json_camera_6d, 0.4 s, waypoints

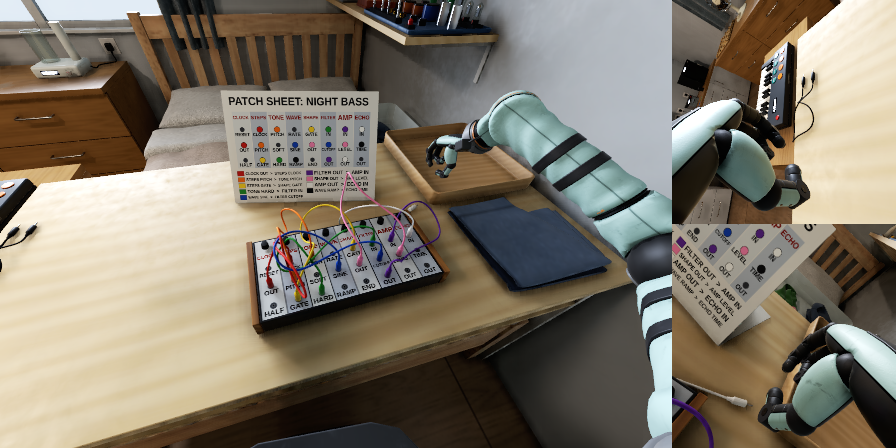R 236 -128 604, -17 68 71, -26 -73 63, 12, tips 15 22 91, 14 57 92, 5 36 62. L -588 51 352, -13 77 63, 80 46 -39, 12, tips 14 -22 91, 14 -57 91, 5 -37 62. Base. Head -9 37. Camera 1318, 3 -67 -74
{"right": {"position": [0.236, -0.128, 0.604], "rotation": [-0.950, 0.082, -0.301, -0.264, -0.727, 0.634], "gripper": 0.012, "thumb": [0.015, 0.022, 0.091], "index": [0.014, 0.057, 0.092], "middle": [0.005, 0.036, 0.062]}, "left": {"position": [-0.588, 0.051, 0.352], "rotation": [0.587, -0.453, 0.671, 0.800, 0.456, -0.391], "gripper": 0.012, "thumb": [0.014, -0.022, 0.091], "index": [0.014, -0.057, 0.091], "middle": [0.005, -0.037, 0.062]}, "base": [0.000, 0.000, 0.000], "head": [-0.149, 0.649]}

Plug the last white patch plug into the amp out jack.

{"right": {"position": [0.240, -0.128, 0.651], "rotation": [-0.860, 0.473, -0.193, -0.490, -0.657, 0.572], "gripper": 0.012, "thumb": [0.015, 0.023, 0.091], "index": [0.014, 0.056, 0.092], "middle": [0.005, 0.037, 0.062]}, "left": {"position": [-0.588, 0.052, 0.352], "rotation": [0.587, -0.453, 0.671, 0.799, 0.456, -0.392], "gripper": 0.013, "thumb": [0.015, -0.022, 0.090], "index": [0.014, -0.056, 0.091], "middle": [0.005, -0.037, 0.063]}, "base": [0.000, 0.000, 0.001], "head": [-0.147, 0.649]}
